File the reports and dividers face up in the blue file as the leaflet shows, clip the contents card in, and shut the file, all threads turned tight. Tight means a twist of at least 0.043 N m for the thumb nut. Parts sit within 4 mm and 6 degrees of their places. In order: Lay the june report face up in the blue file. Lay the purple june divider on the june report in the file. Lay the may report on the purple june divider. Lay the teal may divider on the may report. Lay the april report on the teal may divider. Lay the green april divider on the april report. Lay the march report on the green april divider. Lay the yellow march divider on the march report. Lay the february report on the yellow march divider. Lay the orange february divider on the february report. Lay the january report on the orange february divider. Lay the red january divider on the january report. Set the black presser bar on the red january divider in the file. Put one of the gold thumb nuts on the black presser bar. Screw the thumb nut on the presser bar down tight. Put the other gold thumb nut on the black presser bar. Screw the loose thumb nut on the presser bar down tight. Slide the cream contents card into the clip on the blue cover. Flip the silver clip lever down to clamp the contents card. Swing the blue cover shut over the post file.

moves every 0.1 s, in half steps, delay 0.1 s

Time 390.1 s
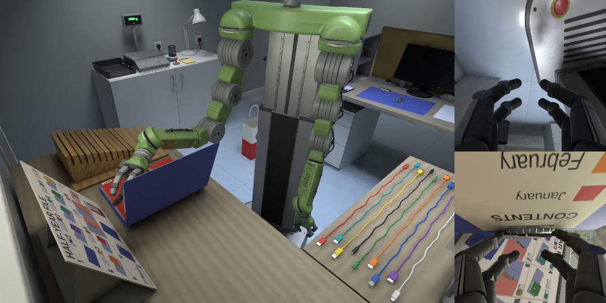C533 R422642401484519403518404478084t518449646i518550646m482528645r482472645e482649516 L603786499526594523430502572029t518523646i518478647m482478647r482522647e601657511

R471498539470500476500t500509500i500487500m500507501r500493501
R471500539469500474500i500488500m500505500r500494500
R471504537469500474500t500511500i500484500m500499500r500501500
R473506535472500477500t500515500i500478499m500493499r500507499
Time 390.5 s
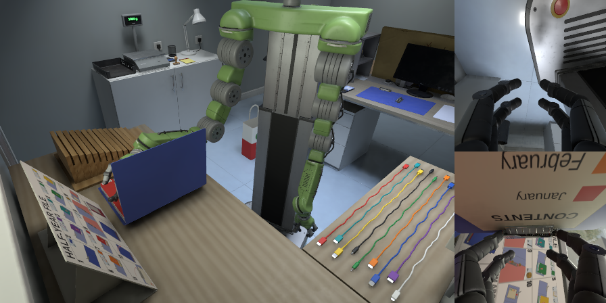C533 R415641409486500401499400500085t518449646i518550646m482536646r482464646e481651522 L603786499526594523430502572029t518523646i518478647m482478647r482522647e601657511

R476506532475500480500t500520499i500471497m500486498r500514498
R480508528476500481500t500521499i500470497m500486498r500514498
R486506523480500486500t500518499i500474498m500494499r500506499
R489504517486500489500t500514500i500479499m500504501r500496501
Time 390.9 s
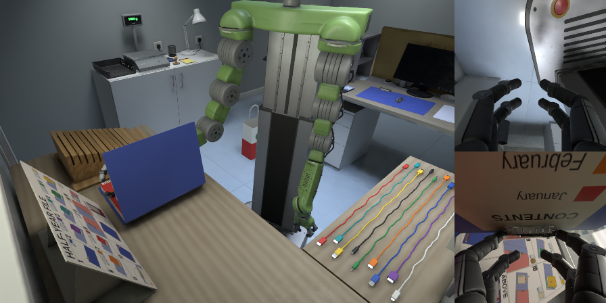C533 R410643415484484403484403518084t518450646i518550646m482523644r482477644e480652524 L603786499526594523430502572029t518523646i518478647m482478647r482522647e601657511

R494502511490500493500t500512500i500482499m500509502r500491502
Rt500511500i500485500m500510502r500489502
Rt500510500i500486500m500509501r500491501
Rt500509500i500488500m500507500r500493500
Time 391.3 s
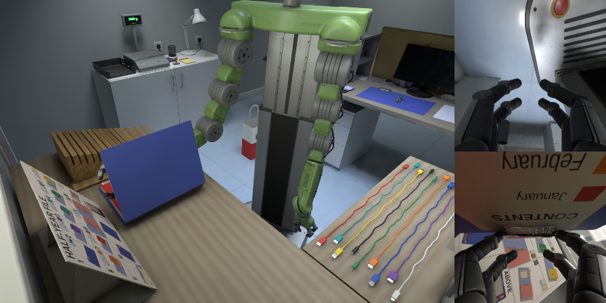C533 R408643417483480404480405524085t519449646i518550647m482531646r482468646e480652524 L603786499526594523430502572029t518523646i518478647m482478647r482522647e601657511

R501496501t500508500m500505500
Rt500512500i500483499m500498500r500502500
Rt500516500i500477499m500491499r500509499
R504496501t500522499i500470497m500483497r500517497
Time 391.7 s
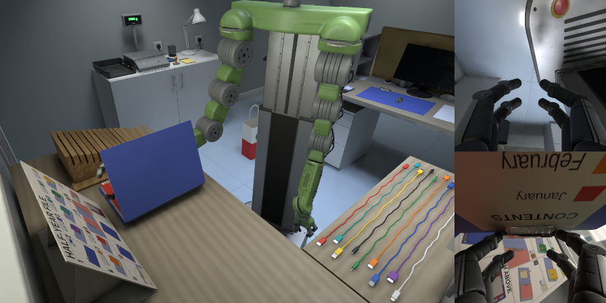C533 R408643417484480404480405524085t519449646i518550647m482535646r482465646e480652524 L603786499526594523430502572029t518523646i518478647m482478647r482522647e601657511

Ri500470496
R504496501t500518499i500476497m500496499r500504499
Rt500515500i500480499m500506502r500494502
Rt500513500i500484499m500511502r500489502
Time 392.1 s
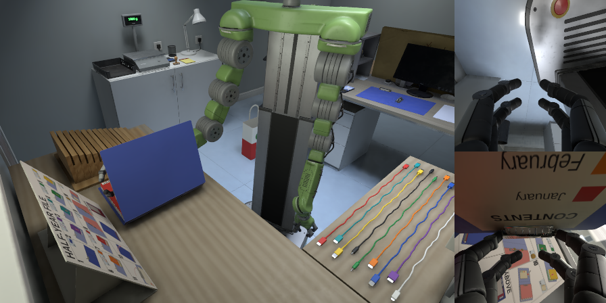C533 R408643417483480403480405523084t518449646i518549647m482522644r482478644e480652524 L603786499526594523430502572029t518523646i518478647m482478647r482522647e601657511

Rt500509500i500489500m500507501r500493501
Rt500503500i500496500m500498499r500502499
Rt500499500i500501500m500493498r500507498
Rt500499500m500494499r500506499
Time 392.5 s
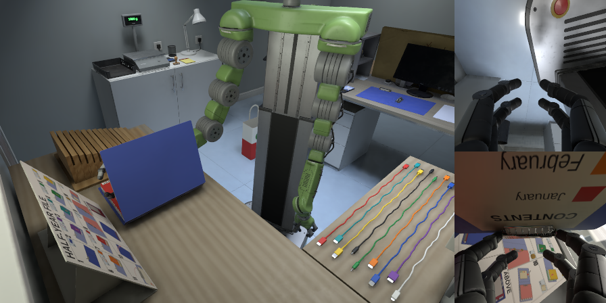C533 R408643417483480403480405523086t518448646i518550647m482528645r482471645e480652524 L603786499526594523430502572029t518523646i518478647m482478647r482522647e601657511

Rt500499500i500502500m500498499r500502499
Rt500499500i500502500m500501500r500499500
Rt500496500i500506500m500508501r500492501
Rt500490500i500511500m500520502r500480502
Rt500489500i500514500m500531502r500469502
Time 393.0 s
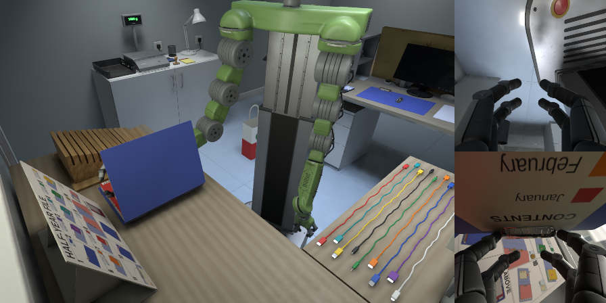C533 R409643417484479404480405524091t518445646i518552647m482526644r482474644e480652524 L603786499526594523430502572029t518523646i518478647m482478647r482522647e601657511

Rt500493500m500527501r500473501
Rt500499500m500518500
Rt500504501r500492500
Rt500505500
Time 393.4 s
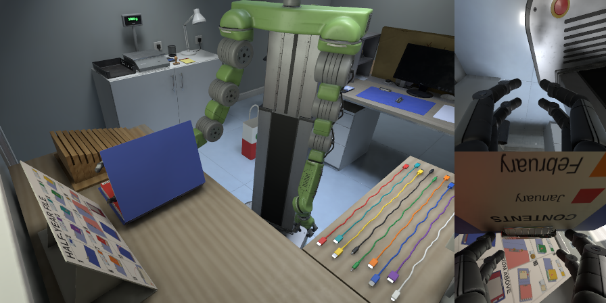C533 R409643417484479404480405524115t518435646i518566647m482556647r482444647e480652524 L603786499526594523430502572029t518523646i518478647m482478647r482522647e601657511

Rt500505500
R504498504
R517498517499498499500t500502500i500498500
R532494533496494499500i500497500
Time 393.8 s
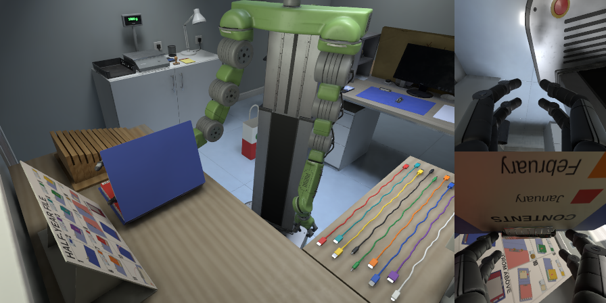C533 R409643418484479404480405524109t518441646i518566647m482558646r482441647e480652525 L603786499526594523430502572029t518523646i518478647m482478647r482522647e601657511

R536478548493488501500i500496500
R528458554491482503500i500496500
R505434551490480501500i500499500m500498500r500502500
R480418545491480503500t500507501i500489502m500488501r500513501
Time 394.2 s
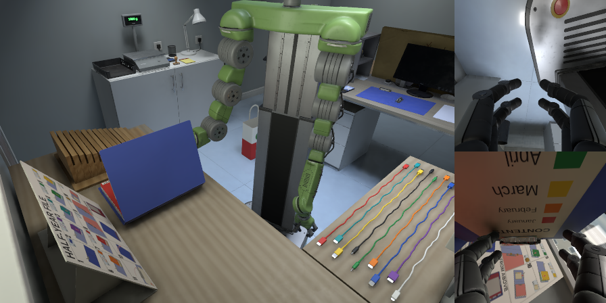C533 R415637428493475403478406526104t518441646i518561647m482558646r482441647e485654530 L603786499526594523430502572029t518523646i518478647m482478647r482522647e601657511

R464410541500482508500t500499500i500498500m500501500r500500499
R459412541510486516500t500499500r500498500
R457420542520488523500
R457434542525490526500
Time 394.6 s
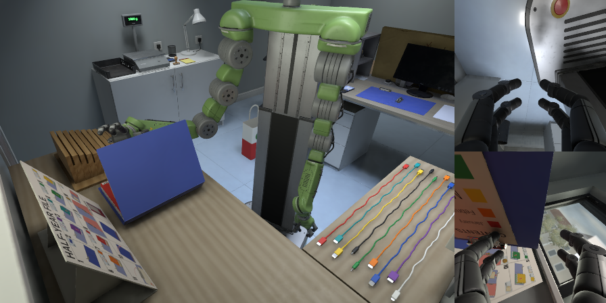C533 R408619436506478403482404521100t518442647i518558647m482557647r482443647e475650529 L603786499526594523430502572029t518523646i518478647m482478647r482522647e601657511

R459468541530494527500t500499500
R464502538532498527500r500499500
R467522535531500526500
R469528534531500526500t500501500
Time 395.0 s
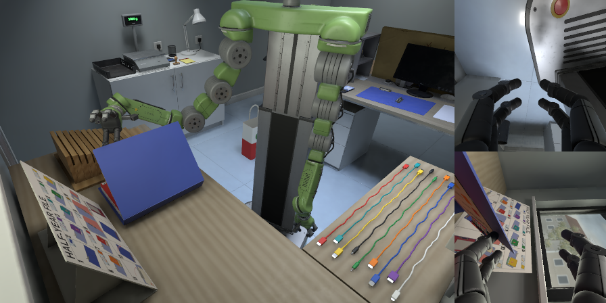C533 R399616445512502401501400498103t518440647i518559647m482559646r482441647e461643529 L603786499526594523430502572029t518523646i518478647m482478647r482522647e601657511

R473540530532500527500
R479550524532500527500
R483560520532500527500
R486562517532500527500
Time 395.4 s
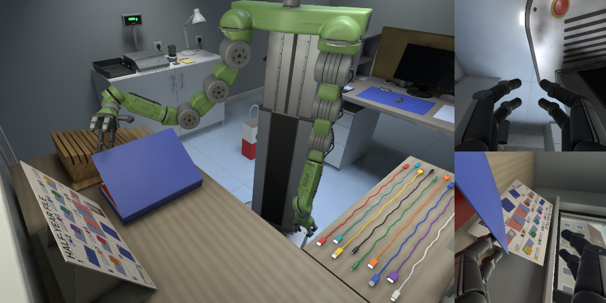C533 R393626451509527404521405475102t518441647i518559647m482559646r482441647e456639530 L603786499526594523430502572029t518523646i518478647m482478647r482522647e601657511

R490566513531500526500
R493566510528500523500
R496562507525500520500
R499554504520500517500t501501500
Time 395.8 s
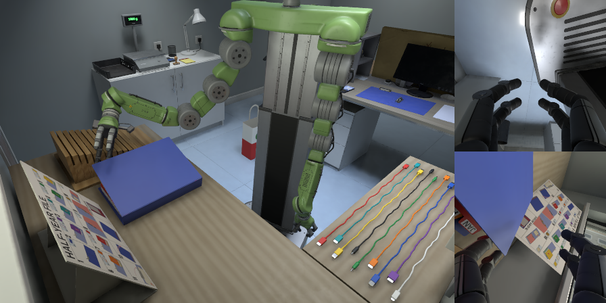C533 R390642454503548412537418456102t518441647i518559647m482559646r482441647e457639530 L603786499526594523430502572029t518523646i518478647m482478647r482522647e601657511

R500544503514500514500
R503536503510502510500
R503528503507502504500r500501500
R501522501506500503500
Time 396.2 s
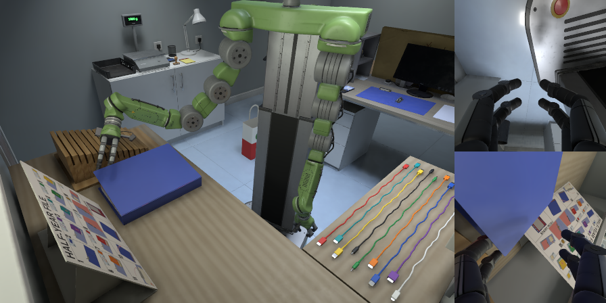C533 R390652454498557418543426448102t519441646i518559647m482559646r482440647e460641529 L603786499526594523430502572029t518523646i518478647m482478647r482522647e601657511

R500520503504500504500t499500500
R501520501
R503518503501500501500
R503514503503500503500
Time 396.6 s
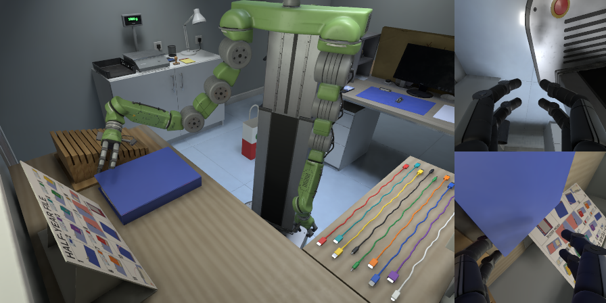C533 R389657455497559419545428446102t518441646i518559647m482559646r482440647e461642529 L603786499526594523430502572029t518523646i518478647m482478647r482522647e601657511

R501508501504500504500t500500501r500502500
R503502500506500506500r500501500
R501500501511500509500
R503502503514500511500t500501500
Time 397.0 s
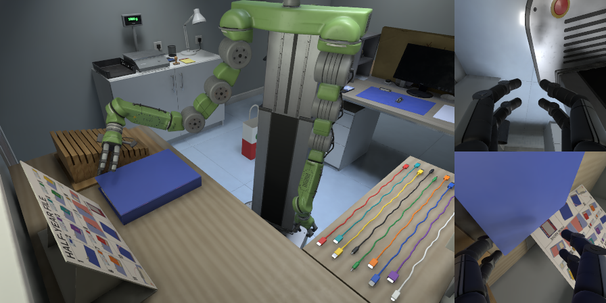C533 R389659455495562421547432444103t518441647i518559647m482559646r482441647e461643529 L603786499526594523430502572029t518523646i518478647m482478647r482522647e601657511

R503504503517500514500
R503504503517500514500
R501502501518500516500
R501502501518500516500
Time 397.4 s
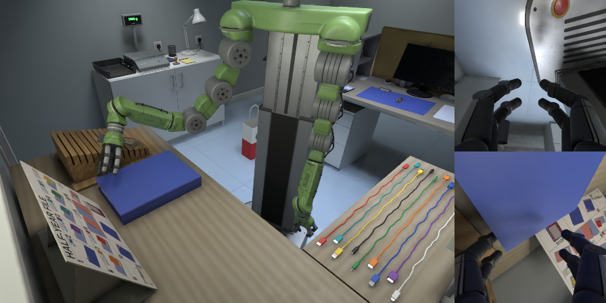C533 R389660456489570429553444436102t518441647i518559647m482559646r482441647e463643527 L603786499526594523430502572029t518523646i518478647m482478647r482522647e601657511

R500498503517500514500
R499486504514502511500
R497454508
R494426511500500500500e473482493
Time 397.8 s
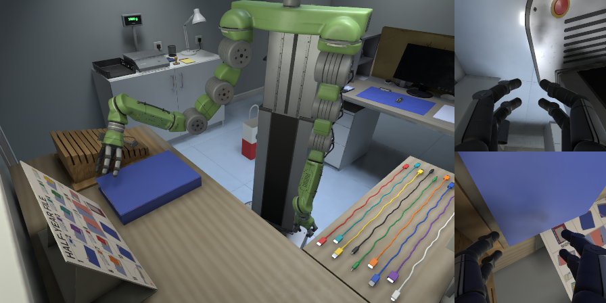C533 R388659456481576438557457430102t518441647i518559647m482559646r482441647e464643525 L603786499526594523430502572029t518523646i518478647m482478647r482522647e601657511

R491418511494500497500e463480494 Le500500500
R494430508
R497458506497498497500
hold
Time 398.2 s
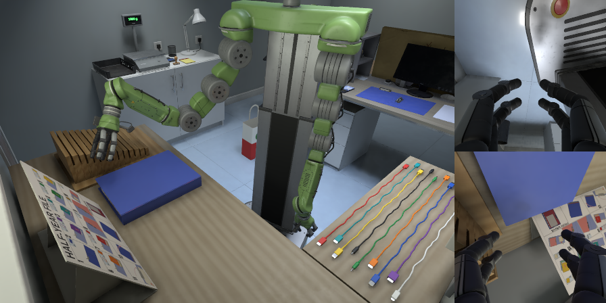C533 R386644458482575436557455431102t518441647i518559647m482559646r482441647e458639524 L603786499526594523430502572029t518523646i518478647m482478647r482522647e601657511

R503496500500500500500
hold
hold
hold
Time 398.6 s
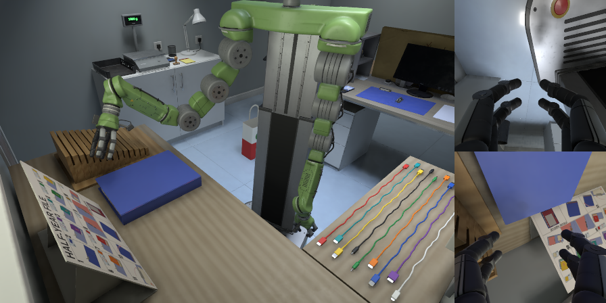C533 R386643458483575436557454432102t518441647i518559647m482559646r482441647e457638524 L603786499526594523430502572029t518523646i518478647m482478647r482522647e601657511

hold
R503500500
hold
hold
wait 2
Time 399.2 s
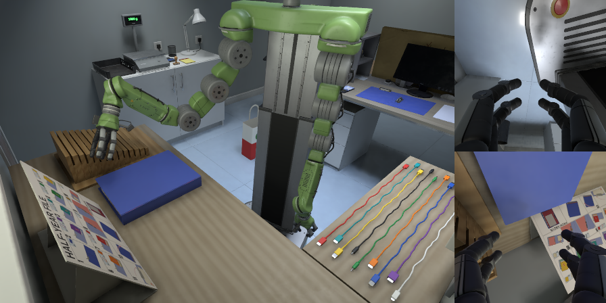C533 R386643458483575436557454432102t518441647i518559647m482559646r482441647e457638524 L603786499526594523430502572029t518523646i518478647m482478647r482522647e601657511

hold
hold
hold
hold
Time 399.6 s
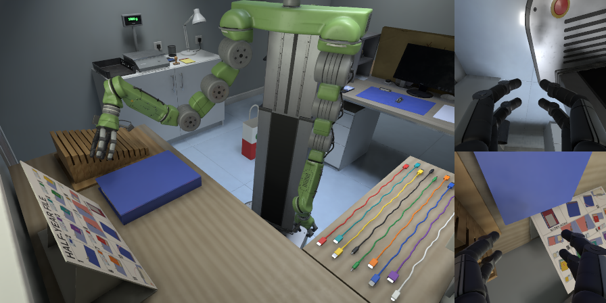C533 R386643458483575436557454432102t518441647i518559647m482559646r482441647e457638524 L603786499526594523430502572029t518523646i518478647m482478647r482522647e601657511

hold
hold
hold
hold
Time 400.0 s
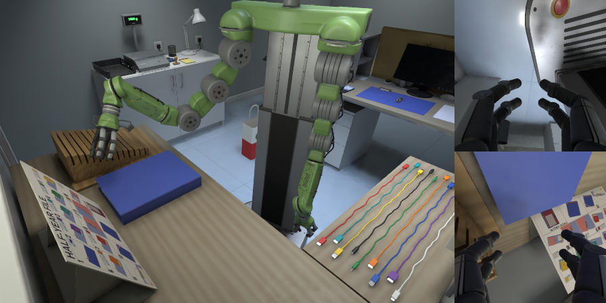C533 R386643458483575436557454432102t518441647i518559647m482559646r482441647e457638524 L603786499526594523430502572029t518523646i518478647m482478647r482522647e601657511

done
